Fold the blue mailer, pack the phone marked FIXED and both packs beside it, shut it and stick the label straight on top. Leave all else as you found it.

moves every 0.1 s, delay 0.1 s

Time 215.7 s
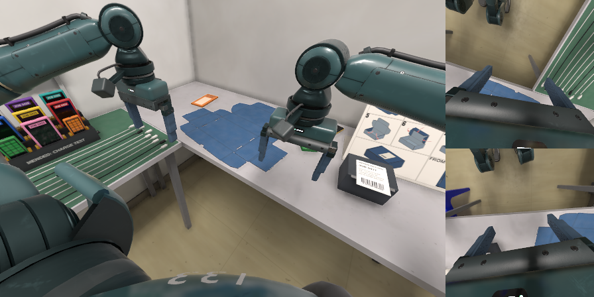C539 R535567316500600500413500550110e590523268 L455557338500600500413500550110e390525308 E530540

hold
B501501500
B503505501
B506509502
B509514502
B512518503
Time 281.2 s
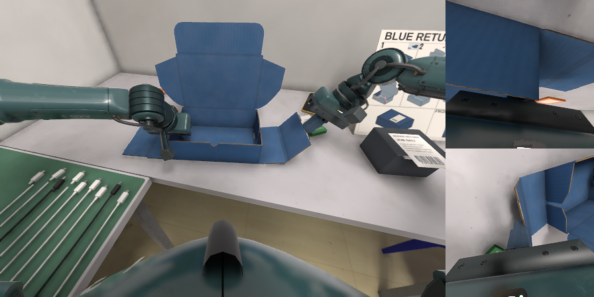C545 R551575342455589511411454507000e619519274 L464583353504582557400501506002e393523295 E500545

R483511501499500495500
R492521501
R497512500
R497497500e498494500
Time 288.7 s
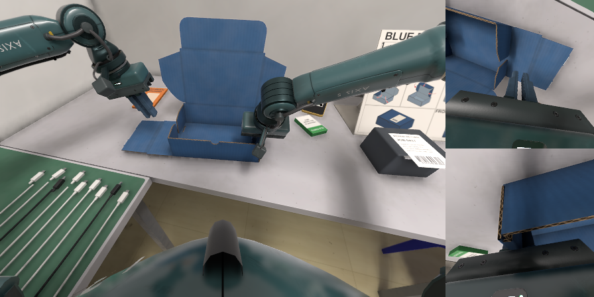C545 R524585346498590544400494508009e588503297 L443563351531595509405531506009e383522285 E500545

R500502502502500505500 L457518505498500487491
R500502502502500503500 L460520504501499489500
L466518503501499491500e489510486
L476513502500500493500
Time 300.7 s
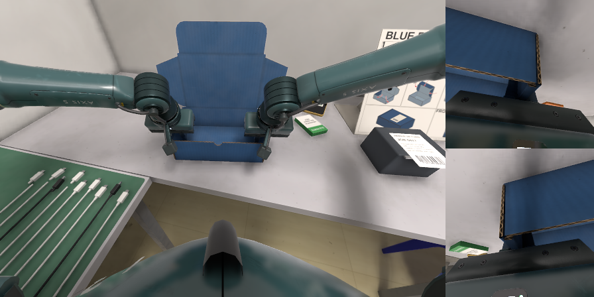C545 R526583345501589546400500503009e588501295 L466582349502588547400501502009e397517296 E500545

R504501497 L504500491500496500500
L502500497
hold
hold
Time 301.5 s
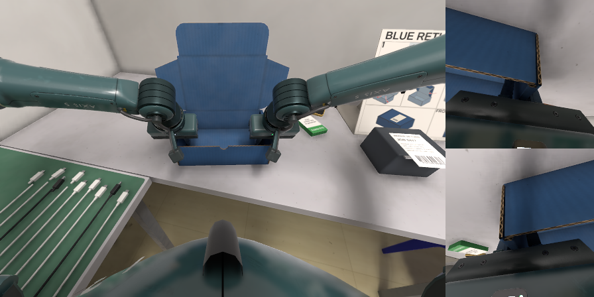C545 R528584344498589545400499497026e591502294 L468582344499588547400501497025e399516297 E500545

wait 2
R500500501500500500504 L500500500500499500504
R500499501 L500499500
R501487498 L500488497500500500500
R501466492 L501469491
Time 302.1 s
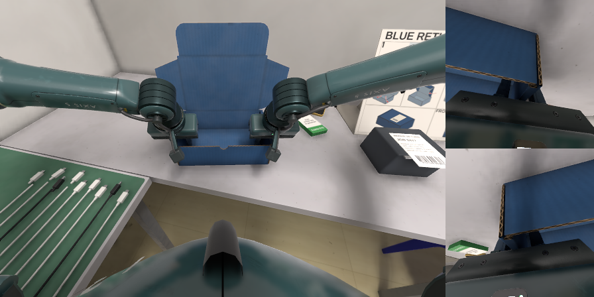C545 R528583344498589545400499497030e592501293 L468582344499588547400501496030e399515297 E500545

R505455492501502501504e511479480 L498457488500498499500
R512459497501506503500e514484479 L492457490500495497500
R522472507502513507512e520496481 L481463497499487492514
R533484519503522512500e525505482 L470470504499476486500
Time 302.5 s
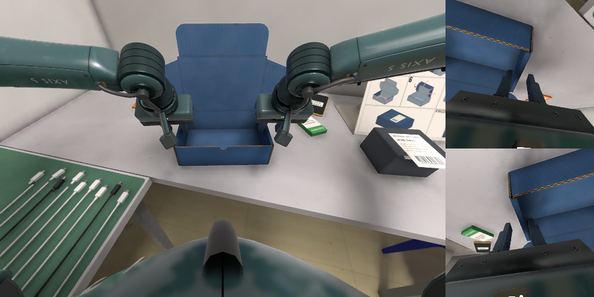C545 R531568341498589546400497501034e596495286 L466566340499588547400503492030e396509293 E500545

R541492526504528516517 L464475510499469482523
R543495528505529517500 L461477513499467480500
R544496528505529516517 L462480517499466480515
R543496529504529516500 L466486522499466481500e487504486
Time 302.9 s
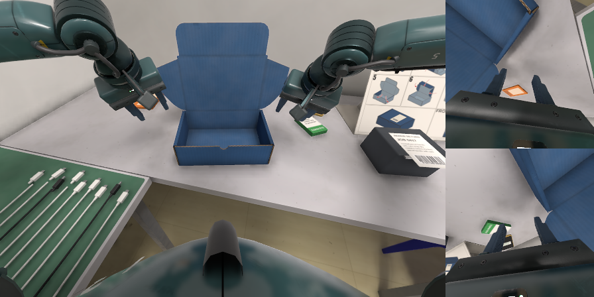C545 R549562353498585553414472542064e609501278 L449553344503589546421530447058e382511280 E500545

R539497528504530517513 L472492528500467481509e493503493
R536498527505531517500 L476496534500467481500
R530498527505532517505 L480502539499468481507
R525499527505534519500 L485506543499468481500
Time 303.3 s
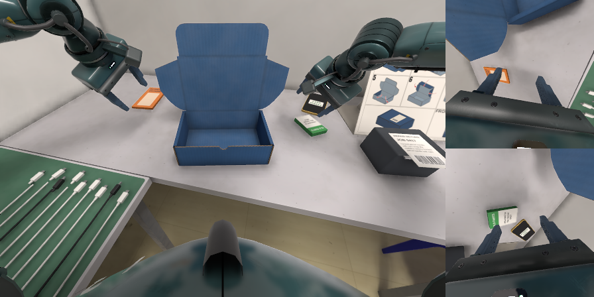C545 R566561365502581558451450572085e613506277 L437550358506588547468546417076e382513281 E500545

R521499526506535519503 L487508546500467480507
R517499526506535519500 L488509547500467481500
R515500525506535520504 L489510548500467481506
R515500525506535520500 L490510548500467481500e522505522
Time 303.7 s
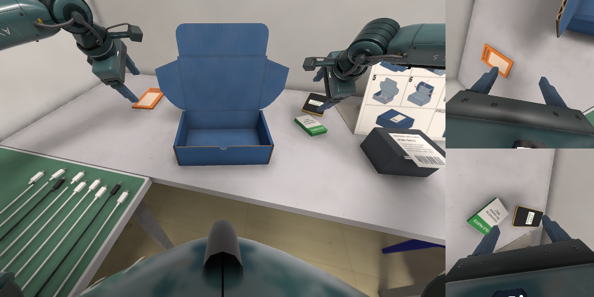C545 R574561375510579561502439579088e611508281 L431553375508587549519547414086e386516287 E500545

R515500525506535520503 L489509547500467481507e525505522
R515500525506535520500 L489509548500467481500
R515500525505535519503 L489511546500468481506
R515500524505533518500e481503518 L491513542501470482500
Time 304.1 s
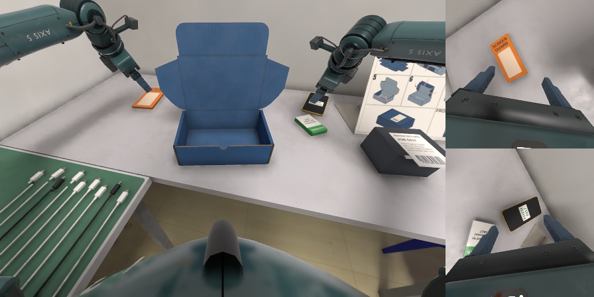C545 R582560388519578559565445552098e603510290 L425558398508585552575529441103e401520300 E500545

R513501522506532518504e481504517 L491517535501471483500
R514502522506533519500e479508519 L492524525500473485500
R513506521505534519500 L494526516500478487500
R512513517505535519500 L496520510500485491500
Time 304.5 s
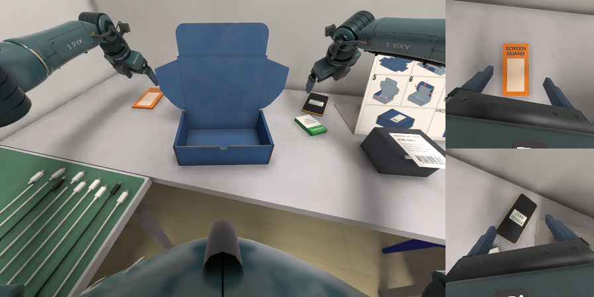C545 R588561398525581553594466507102e593514298 L421567411506583555597507478105e414527307 E500545

R510517513506534519500 L498511506500491495500
R509519509505531517500 L500505503
R507518506504525513500
R504513504503516509500
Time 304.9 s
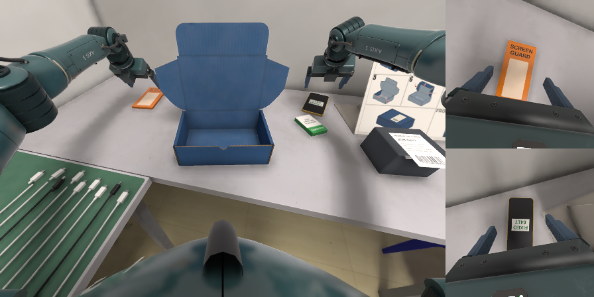C545 R592568403527584547593490464102e587519303 L420571413506583555599500490105e417529308 E500545

R502507502502509505500
R501502501501504502500
hold
hold
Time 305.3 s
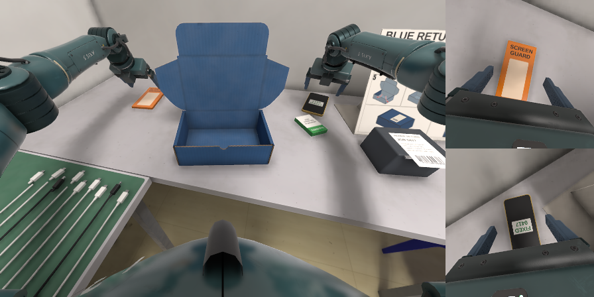C545 R593572404527585545585500448102e584523305 L420571414506583556599500490105e417529308 E500545

hold
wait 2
L500499500
hold
hold
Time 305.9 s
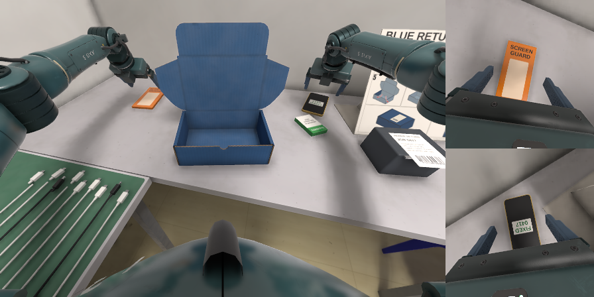C545 R593572404527585545586500448102e584523305 L420571414506583556599500489105e417529308 E500545

hold
R502516502500500500496
R503531503
R502532502
R501522501500500500496
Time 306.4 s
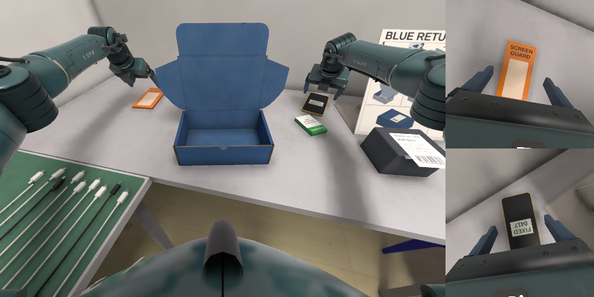C545 R594578405527585545586500448098e583526306 L420571414506583556599500489105e417529308 E500545

R500513500
R500507500
hold
R501502500
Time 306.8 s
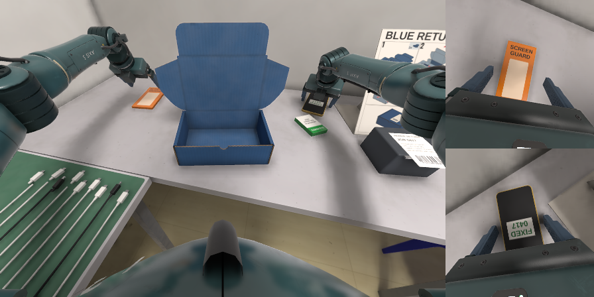C545 R594585405527585545586500448094e583530306 L420571414506583556599500489105e417529308 E500545

R501502500500501500496
hold
R501501499500500500496
hold
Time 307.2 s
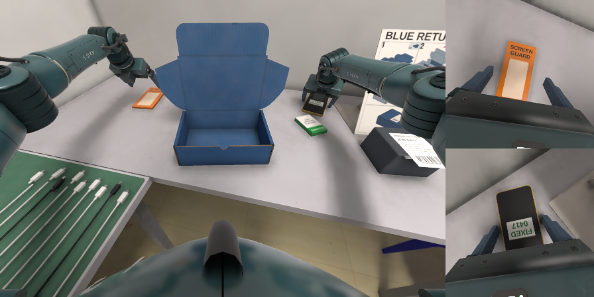C545 R594585405527585545585501448090e583530306 L420571414506583556599500489105e417529308 E500545

R500501500500500500496
hold
R499501500500500500496
hold
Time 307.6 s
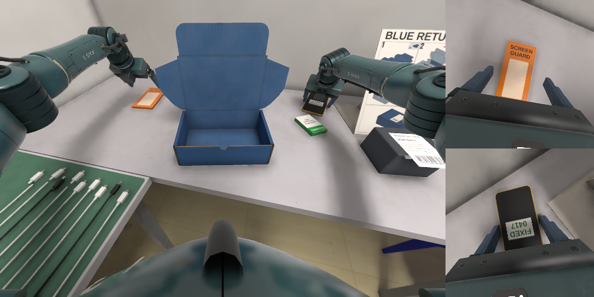C545 R594585405527585545586501448083e583530306 L420571414506583556599500489105e417529308 E500545

R500501500499500500496
hold
hold
hold
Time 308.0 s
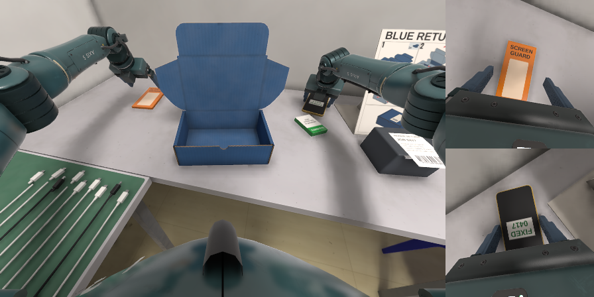C545 R594585405527585545586500448079e583530306 L420571414506583556599500489105e417529308 E500545

R500486500500500500504
R499469500500499499500
R495455498500491500500
R491454493500482500500
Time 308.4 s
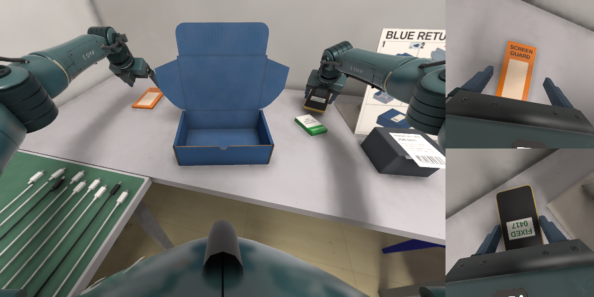C545 R594579405527585545586500449079e583527305 L420571413506583555599500489105e417529308 E500545

R489460485500476500500 L500500500
R485469475500472501500
R483482464500471501500e545487465
R482493454500471501500e545494462
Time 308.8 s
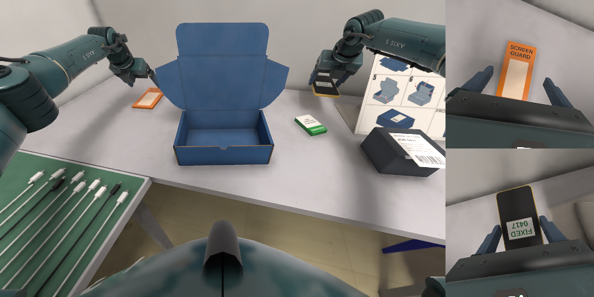C545 R588561396507585552599500486079e602516292 L420571414506583555599500489105e417529308 E500545

R481499449500470501500e542502460
R481499448499470501500
R481500448499470501500
R481500449500471501500
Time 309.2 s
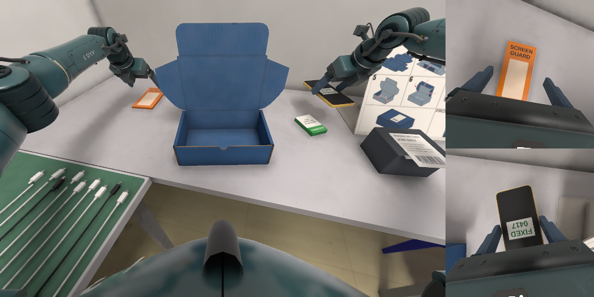C545 R579560374484585550595500530079e618518276 L420571414506583556599500489105e417529308 E500545

R481500449500471500500
R480500451499470500500
R476500456499470501500
R472500462499471501500
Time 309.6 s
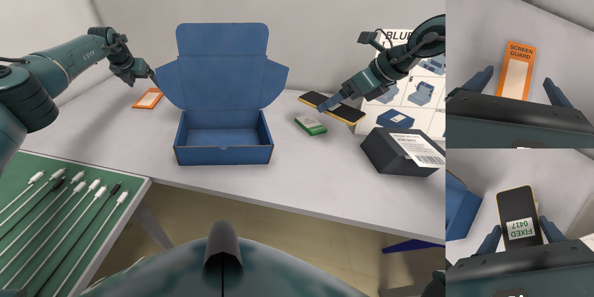C545 R572560355466585541576500564079e624522266 L420571414506583556599500489105e417529308 E500545

R466500471499477500500e499497501
R460500480499482500500
R454500489500485501500
R450500495500486501500
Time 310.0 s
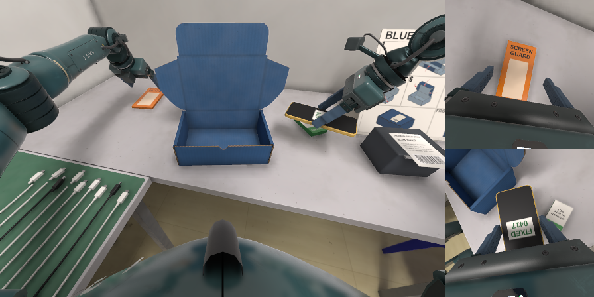C545 R555559341453585524546501589079e623521269 L420571414506583556599500489105e417529308 E500545

R447499500500487500500
R446499502500487500500e474490535
R446499502500487501500e471490534
R447499501500487501500e468492533
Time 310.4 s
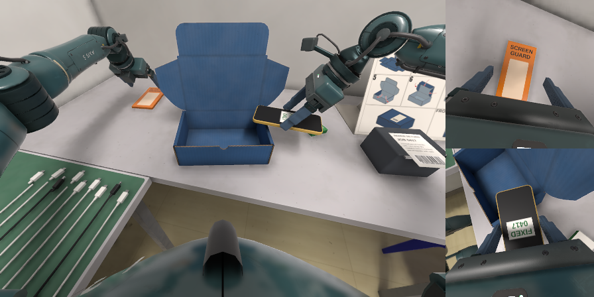C545 R532560341449585514527501596079e612517283 L420571414506583556599500489105e417529308 E500545

R447499502500487500500
R447499502500487500500
R452499502500488500500
R459499501500490501500
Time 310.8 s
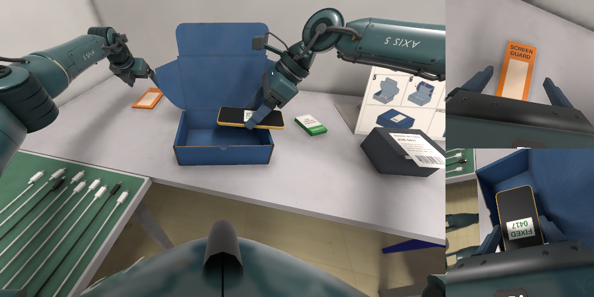C545 R511559342447585504510501600079e600516294 L420571414506583556599500489105e417529308 E500545

R472499501501493501500
R483500500501496501500
R493499500
R499499500500500500500
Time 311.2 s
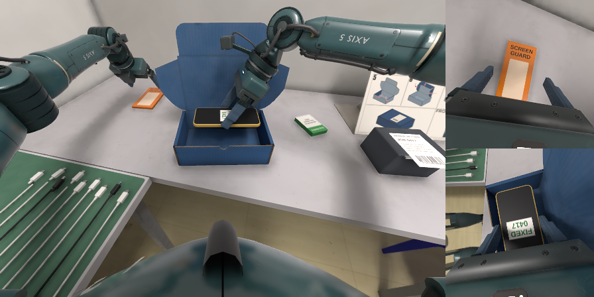C545 R498559342447585498498501600079e589516301 L420571414506583556599500489105e417529308 E500545

hold
hold
hold
R500515501500500500506 L499516500500500500496
R500530500e501510502 L497531501500501500500
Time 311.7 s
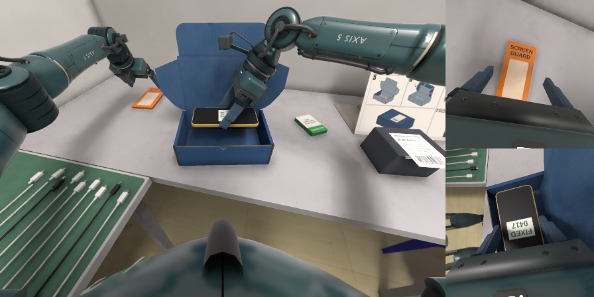C545 R497559342447585498498501600079e589516301 L420571414506583556599500489105e417529308 E500545

R500536500 L498533501500501500496
R500533500 L500522500
R501533499 L500513499
R500531499 L500508500500500500496
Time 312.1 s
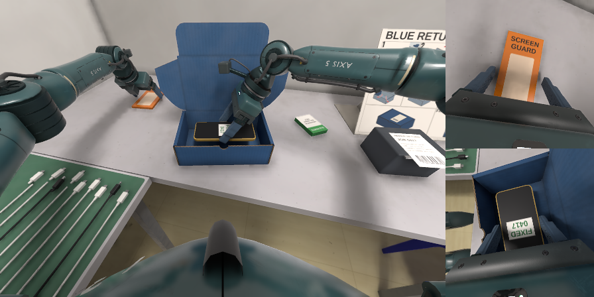C545 R497575342447585498498501600079e589524303 L419583414506583556599500489098e416535308 E500545

R500522500 L500503500
R500513500500500500514 L500500500500500500496
R500506500
L501500500500500500496
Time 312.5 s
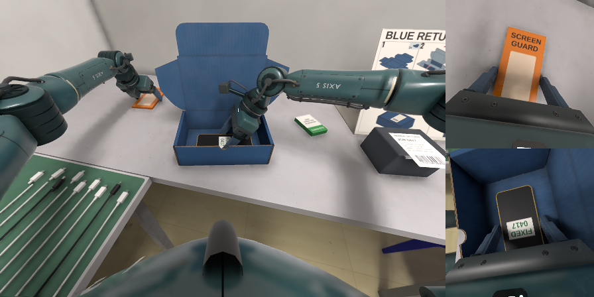C545 R497583342447584498498501600084e589527303 L419585414506583556599501489090e416536308 E500545

hold
L500500500500500500496
hold
L500499500500500500496
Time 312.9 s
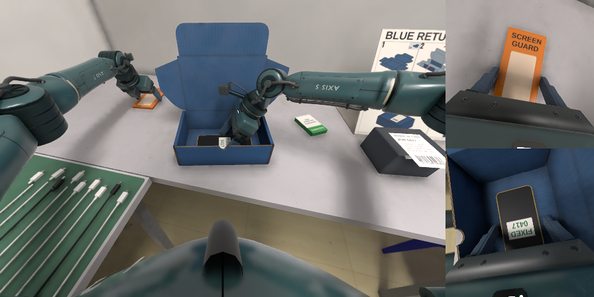C545 R497584342447585498498501600093e589527303 L419585414506583556599501489085e416536308 E500545

hold
hold
R500479500 L500484500500500500506
R501458500 L501468499
R504452499e502476495 L504457495500505500500
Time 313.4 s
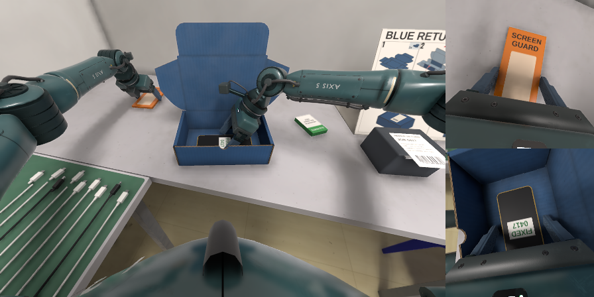C545 R497578342447584498498501600093e589523302 L419580414506583556599500489084e416532308 E500545

R508459499500500499503 L506456492500511500500
R520471497500498497500 L506458484500514499500
R533483494501496494505 L505462474500516500500
R542492493501496492500 L501469462500517500500
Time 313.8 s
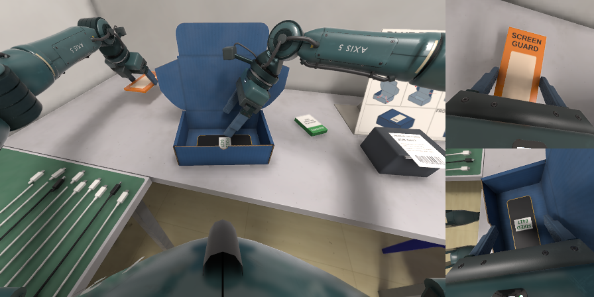C545 R504562341449586497496501600098e594516298 L422562408515583554596500473084e406524303 E500545

R547496492501496492500 L498477453499517499500
R548498493501495492500 L496481450499517499500
R548498494501495492505e522495481 L496482449499517500500
R547499498501495492500 L496482449499517500500
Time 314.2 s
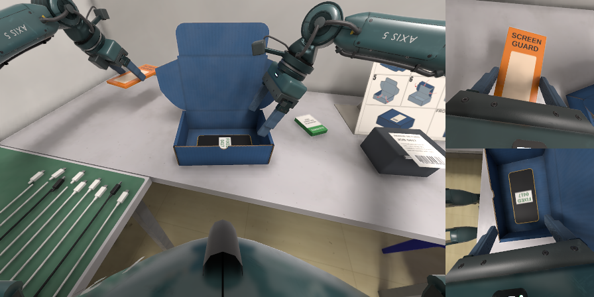C545 R522560338459591497490499600098e602516293 L421552391527583549588500452084e390521292 E500545

R545499503502496492500 L496481449499517499500
R542500511501496491500 L495481450499517499500
R540499517501495491503 L495482449500518500500
R537500526502495491500 L497482450500518500500e482498470
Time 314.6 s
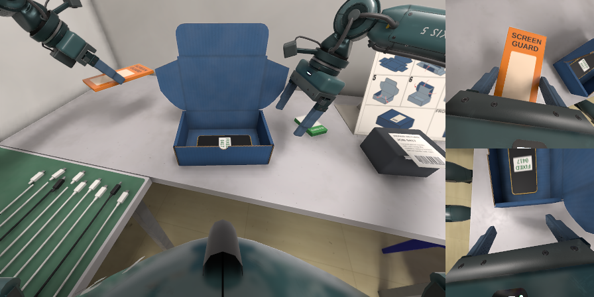C545 R541560340470595496483499599103e608515287 L419544369538583541573500431084e378522279 E500545

R535500531502496492500 L499483452499517500500e486498474
R534500535501496492500 L505487458499517499500
R533502536501496491503 L512492465499517499500
R531506533502496491500 L521498474499513500500
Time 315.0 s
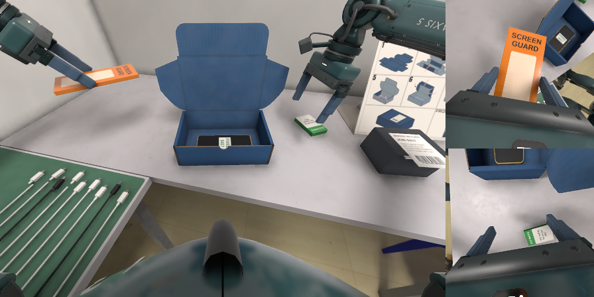C545 R559560355484599497476499597109e602515292 L420536347549583528550500413084e371522267 E500545

R529512528502496492500 L530504482499510500500
R523521520502496493500 L540510491499508500500
R516527511502497493500e497506504 L546514498500508500500
R511523505501498495500e500504501 L550516502500508500500
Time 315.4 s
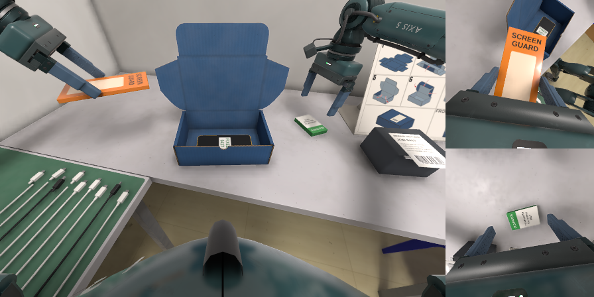C545 R571567365496600498470500595109e598517296 L435539340552583520536500407084e373522271 E500545

R506514502501498497500 L550517503500508499500
R503507501 L551517503500508499500
L551518502500508500500
L552517502500508500500e523496527
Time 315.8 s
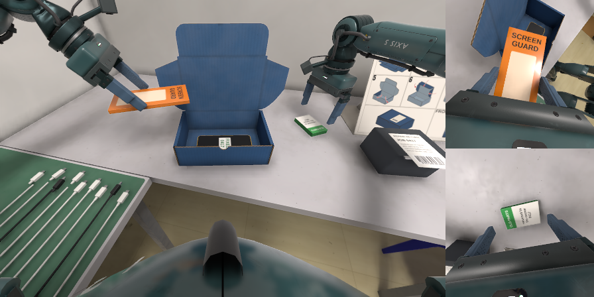C545 R573572366500600499468501595109e599518296 L454545341554583514526500403084e378522279 E500545

L551517503501507499500
L551516503501507499500
L550517503500508500500
L545515503500507500500
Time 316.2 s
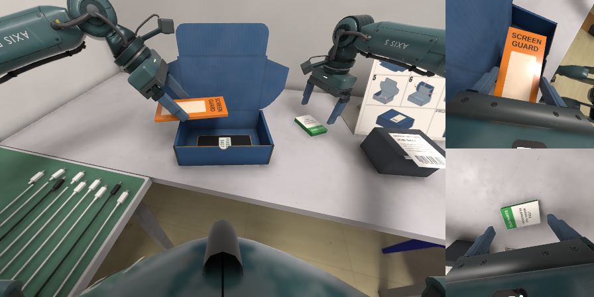C545 R573572366500600499468501595109e599518296 L480554342556583507512500401084e394522295 E500545

L539513502500506500500
L527509501500504500500
L516505501501502500500
L507502500501501499500
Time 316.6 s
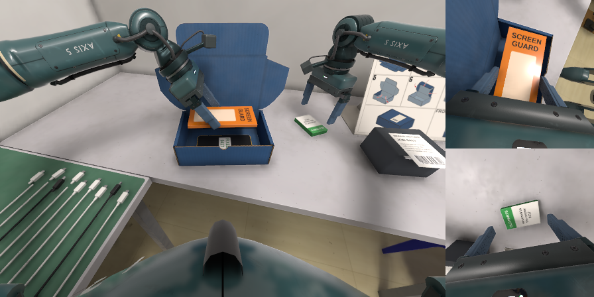C545 R573572366500600499468501595109e598518296 L495559343555583502504500400084e403523301 E500545

hold
hold
hold
hold
R501516502500501500496 L500520501
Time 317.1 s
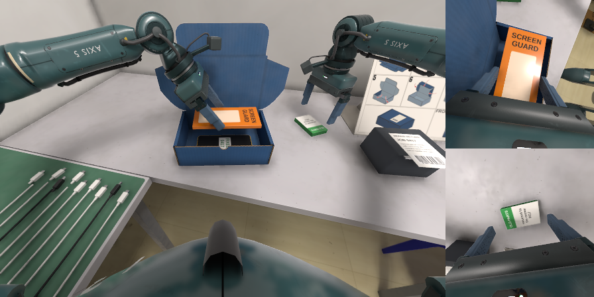C545 R573572366500600499468501595109e599518296 L496559343556583502504500400084e403524302 E500545

R502531504 L500541501
R501532504 L500549501e498520501
R500521502 L500543500e498516500
R500513500 L500529499500500500500
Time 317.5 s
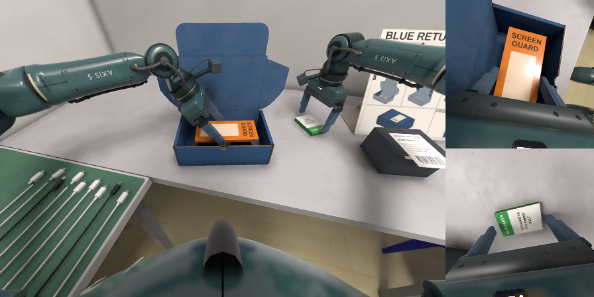C545 R573582367499600499469501595105e598522297 L496574344556583502503500400084e403530302 E500545

R501508500 L500516500
L500506500
hold
hold
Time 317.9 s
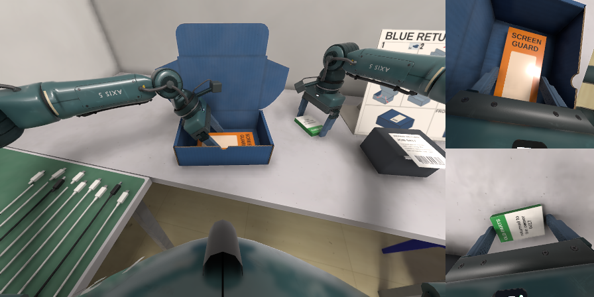C545 R574586367500600499469501595105e598524297 L496582344556583502503500400084e402533302 E500545

R499500500500500500496 L500500500500500500514
hold
R500500500500500500496
R500500500500500500496
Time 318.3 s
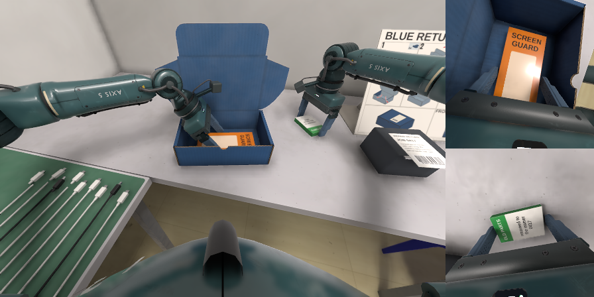C545 R574586367500600499469501595099e598524297 L496582344556583502503501400097e402533302 E500545

R500500500500500500496
R500500500500500500496
R500500500500500500496
hold
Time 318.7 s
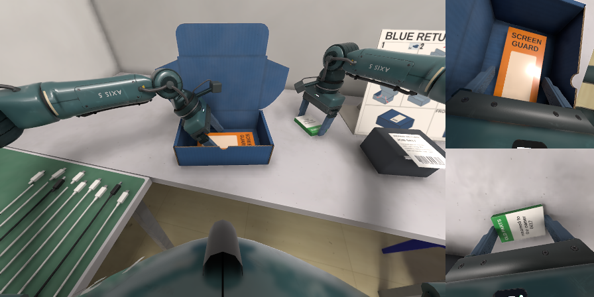C545 R574586367500600499469500595093e598524297 L496582344556583502503500400098e402533302 E500545

R500500500500500500496
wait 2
R500484500500500500506 L500479500
R499468499 L499459500
R495457498 L494453500
R490455496 L487460499500499501496
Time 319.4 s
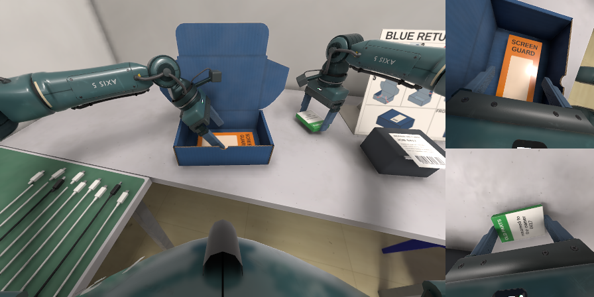C545 R573577367499600500469500595093e598520297 L496571343556583502503501400098e402528302 E500545

R488460488500501500500 L475471498500497502500
R488468477 L463481496501495503500
R490481464499502500500e520487479 L455488495501493504496
R490492454499503500500e526491474 L453490495502493504500e471492474
